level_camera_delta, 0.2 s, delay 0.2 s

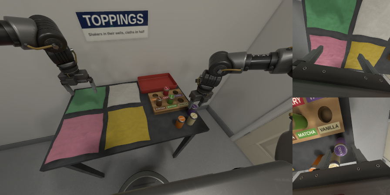R 307 479 392, 0 100 0, 97 0 23, 62. L -343 363 397, 0 100 0, 99 0 15, 110. Base. Head -9 46. Camera 568, 0 72 70, 100 0 0

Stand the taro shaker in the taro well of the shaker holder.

R499531501500500500500 L500500500
